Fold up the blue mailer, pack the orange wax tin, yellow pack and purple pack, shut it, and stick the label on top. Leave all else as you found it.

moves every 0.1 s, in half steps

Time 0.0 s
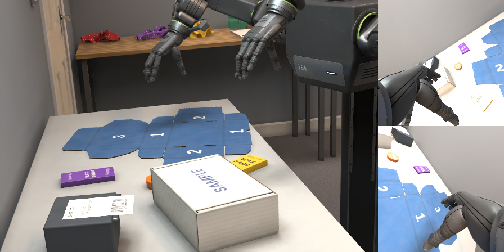C518 R476583622500600500413500450081t513490603i518589604m503590605r489590602l476588586e502533710 L529566537500600500587500550081t513510603i518411604m503410605r489410602l476412586e620520518

R502498500 L502498500
R494492498498488500500 L502492500
R480482495494470500500 L502484502
R466480492490450499500 L502480502
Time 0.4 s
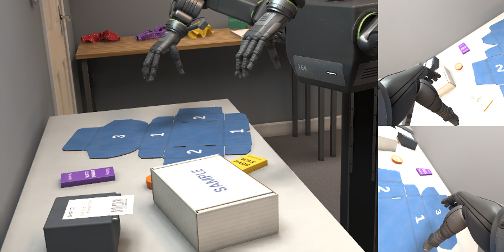C518 R475582621501600499418500442081t513490603i518589604m503590605r489590602l476588586e502534710 L529564537500600500587500550081t513510603i518411604m503410605r489410602l476412586e620520518

R454486490486436501500
R451496487484428501500
R447500485482424501500
R457500488484438501500
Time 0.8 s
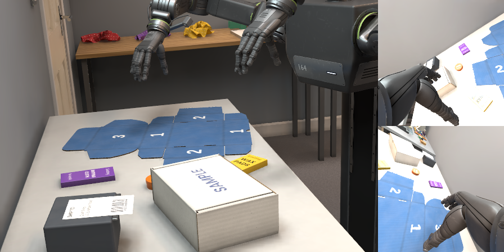C518 R468581619503600492443495418081t513490603i518589604m503590605r489590602l476588586e501540713 L529563538500600500587500550081t513510603i518411604m503410605r489410602l476412586e620519519

R472498493
R488498497494484502500
hold
hold
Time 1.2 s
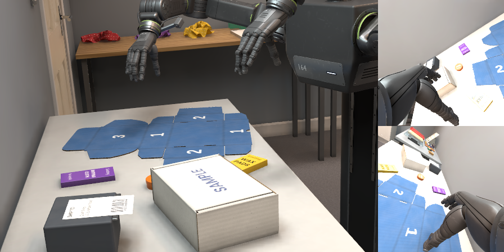C518 R464581618504599488458491410081t513490603i518589604m503590605r489590602l476588586e500542713 L529563538500600500587500550081t513510603i518411604m503410605r489410602l476412586e620519519

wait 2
L498502502500504500500
L492506506502512498500e488514491
L482514507504524498500e481532481
L472524507508536498500e473554471
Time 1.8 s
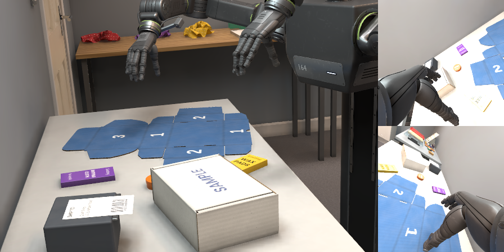C518 R464581618504599488458491410081t513490603i518589604m503590605r489590602l476588586e500543713 L528564538501600501589499545081t513510603i518411604m503410605r489410602l476412586e618521517

L464532502510546501500e468570466
L460538494510550503500e472586463
L463542482510552507500e478594465
L467544470509548511500e486602467
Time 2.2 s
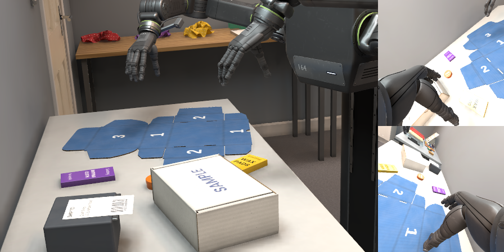C518 R464581618504599488458491410081t513490603i518589604m503590605r489590602l476588586e500543713 L521570538502600506598497519081t513510603i518411604m503410605r489410602l476412586e614534512

L474546457507542514500e495598474
L481546447505534516500e503592480
Re500494498 L489544445501528516500e511580487
L494538452499520512500e512564491
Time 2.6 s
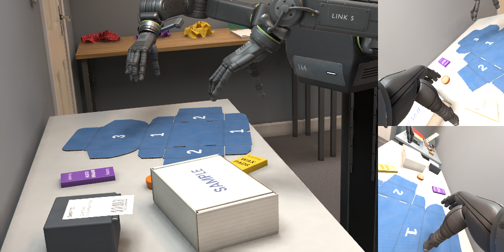C518 R464581618504599488458491410081t513490603i518589604m503590605r489590602l476588586e500542713 L517577531497599509600504499081t513510603i518411604m503410605r489410602l476412586e614549508

L500526466500512508500e510544495
L501514480500506506500
hold
hold
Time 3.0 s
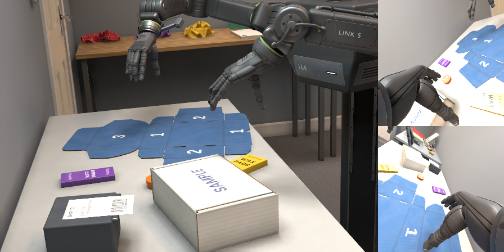C518 R464581617504599488458491410081t513490603i518589604m503590605r489590602l476588586e501542713 L516581526492599510599509491081t513510603i518411604m503410605r489410602l476412586e615555507

L502500500
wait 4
L504498502
hold
hold
hold
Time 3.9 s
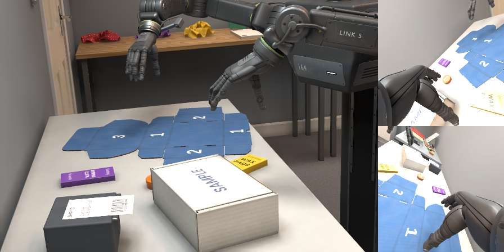C518 R464581617504599488458491410081t513490603i518589604m503590605r489590602l476588586e501542713 L517581526492599510599509491081t513510603i518411604m503410605r489410602l476412586e616555507

L502498502t506503499i500496498m500496499r500496499l499498499
Lt518512494i502491496m500485496r498484493l497494496
Lt517516492i502493497m500482494r497483492l496495497
Lt515514492i502493497m500483493r497484491l496496497
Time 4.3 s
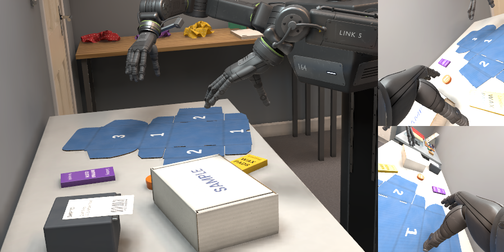C518 R464581617504599488458491410081t513490603i518589604m503590605r489590602l476588586e501542713 L517581526492599510599509491081t527519599i519406602m503398602r488397597l474408583e616555507

Lt515508492i502493496m500483491r498485489l496496496
Lt517506491i501493496m500487492r498486488l497496496
Lt518505491i501493496m500490494r499489490
Lt516501492i501493496m500493495l499495496
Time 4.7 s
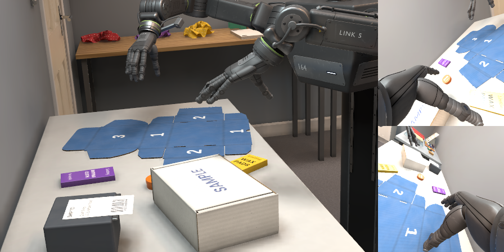C518 R464581617504599488458491410081t513490603i518589604m503590605r489590602l476588586e501542713 L517581526492599510599509491081t546525591i520400599m503381593r485380584l471406581e616555507

Lt514500493i501493496m501495497l499495496
Lt515501489i501494495m501495496l499495496
Lt514499490i500494495m500496497l499496495
Lt513499489i500494495m500496497l498496495
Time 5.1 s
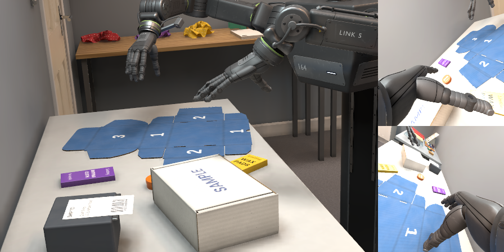C518 R464581617504599488458491410081t513490603i518589604m503590605r489590602l476588586e501542713 L517581526492599510599509491081t567523580i521394595m504374588r485378582l470400576e616555507

Lt511498491i500494495m500497497l498496494
Lt510498492i501494495
Rt519490495i501510496m500514497r498514494l497507495 Lt509497492i501494495m500499499
Rt518484492i502507497m500518494r497517492l496505497 Lt510497490i501494495
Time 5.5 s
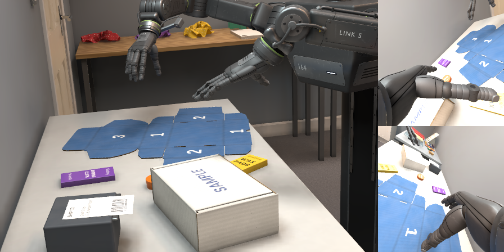C518 R464581617504599488458491410081t521485602i518593603m503596604r489597600l475590584e501542713 L517581526492599510599509491081t579518571i522389591m504371585r485378582l468397571e616555507

Rt518485491i502507497m500518494r497516492l495504497 Lt510498487i500494494
Rt517491491i502507496m500517491r498515490l496504496 Lt509497488i500494494
Rt517495492i501507496m500514491r498515488l497505496 Lt509497485i500495494
Rt516498493i501507496m500512492r499512489 Lt509495484i501495494
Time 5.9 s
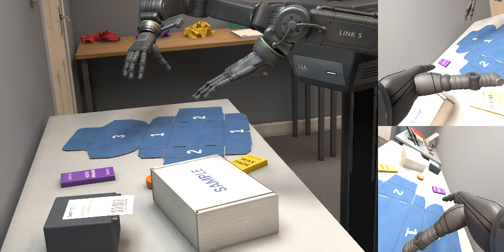C518 R464581617504599488458491410081t543474592i520598600m503617594r486617587l471594581e501542713 L517581526492599510599509491081t591512556i522383586m504371585r485378582l468397571e616555507

Rt515500494i501507496m500508495r499508493l499505496 Lt508494483i501495494
Rt515501493i501507496m501505497l499504496 Lt507493483i501495494
Rt515502492i501506496m501505497l499504495 Lt506493483
Rt516500488i501506495m500505496l498504495 Lt504494487
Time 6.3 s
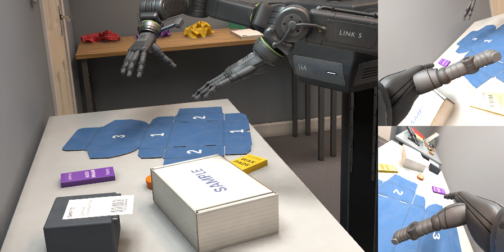C518 R464581617504599488458491410081t562477584i521606595m504625589r485622582l470598578e501542713 L517581526492599510599509491081t601502536i522379582m504371585r485378582l468397571e616555507

Rt515501488i501506495m500505496 Lt503495488
Rt513503490i500506495l498504495
Rt513504489i500506495m500501499l499504495
Rt513505487i500506495l499504495
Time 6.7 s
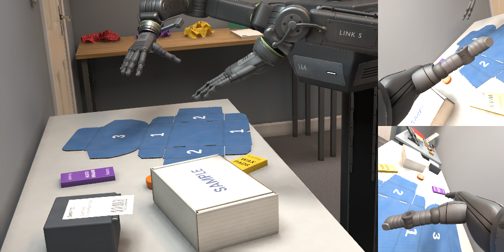C518 R464581617504599488458491410081t579482572i521611592m504629586r485622582l469601575e501542713 L517581526492599510599509491081t603496528i523379581m504371585r485378582l468397571e616555507

Rt512504486i501506495l499504495
Rt511503483i501506494l498504495
R504498502t510504483i501505494
R506498502t509505483i501505494l499502497
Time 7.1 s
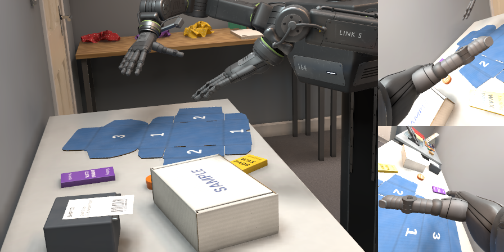C518 R464581618504599488458491410081t594490554i522616587m504629586r485622582l467605570e501542713 L517581526492599510599509491081t603496528i523379581m504371585r485378582l468397571e616555507

Rt508506482i501505494l500500499
R504498502t506505482i500505494l501499501
Rt504504481i500505494
Rt503502484i500505494
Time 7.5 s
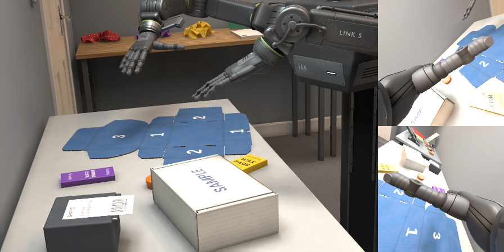C518 R464581618504599488458491410081t602499533i522619583m504629586r485622582l468604571e501542713 L517581526492599510599509491081t603496528i523379581m504371585r485378582l468397571e616555507

Rt501502490
Ri500502497
R502490500i500499500e498490496 L502490500e496490500
R502478500e498478496 L502476500e496476500
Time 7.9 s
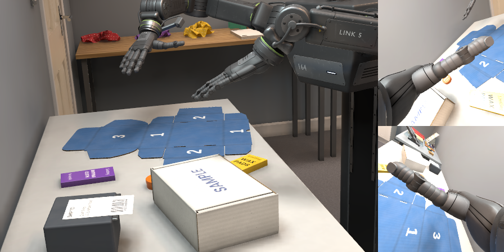C518 R464580618504599488458491410081t602501526i522620582m504629586r485622582l468604571e501541713 L517580526492599510599509491081t603496528i523379581m504371585r485378582l468397571e616554507

R502468502i500502498e498468496 L502466500e496466500
R502470502e498470496 L502470502e496470500
hold
Ri500501499
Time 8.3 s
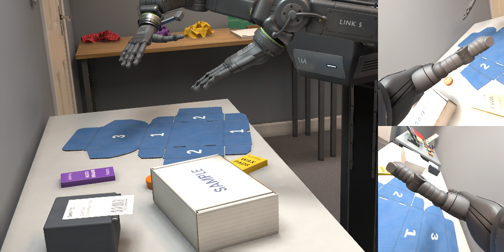C518 R464576618504599488458491410081t602501526i522621581m504629586r485622582l468604571e501537713 L517576526492599510599509491081t603497528i523379581m504371585r485378582l468397571e616550507

hold
hold
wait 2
B494500492
B484501478
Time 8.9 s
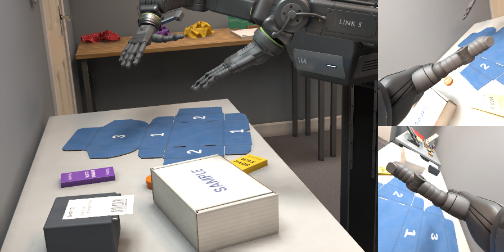C518 R464576619504599488457491410081t602501526i522622580m504629586r485622582l468604571e502537714 L516576526492599510599509490081t603497528i523379581m504371585r485378582l468397571e616550508

R506498504500500500500 B471503460
B461505446
B453506435
B449507430
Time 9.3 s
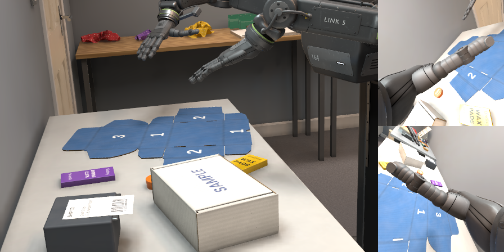C518 R477576645502599488445491417081t602501526i522622580m504629586r485622582l468604571e528537734 L516576546493599511597509476081t603497528i523379581m504371585r485378582l468397571e611549513

B449507430
B453506435
B460505444
R498500498 B470503458
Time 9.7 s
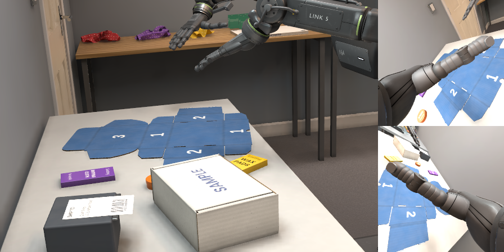C518 R500576676500599487430491429081t602501526i522622580m504629586r485622582l468604571e565537754 L519576572495599512591509459081t603497528i523379581m504371585r485378582l468397571e605550522

B482502474
hold
hold
hold
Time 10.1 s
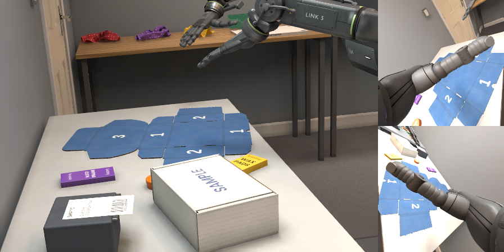C518 R505576683499599487427491432081t602501526i522622580m504629586r485622582l468604571e574537757 L519576578496599512589509455081t603497527i523379581m504371585r485378582l468397571e604550524

hold
hold
hold
hold
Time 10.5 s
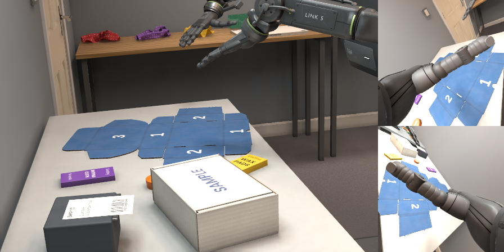C518 R505576683499599487427491432081t602501526i522622580m504629586r485622582l468604571e574537757 L520576578496599512589509455081t603497527i523379581m504371585r485378582l468397571e604550523

hold
hold
hold
hold
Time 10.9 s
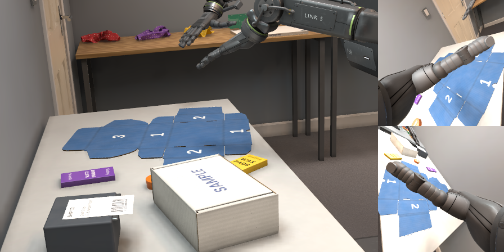C518 R505576683500599487427491432081t602501526i522622580m504629586r485622582l468604571e574537757 L519576578496599512589509455081t603497527i523379581m504371585r485378582l468397571e604550524

R490542495500514500500 L471528478500502500500
R476586491500526500500 L440560457500504500500
R467622484500536500500 L413586437500506500500
R463632482500538500500e458518468 L405594433500506500500
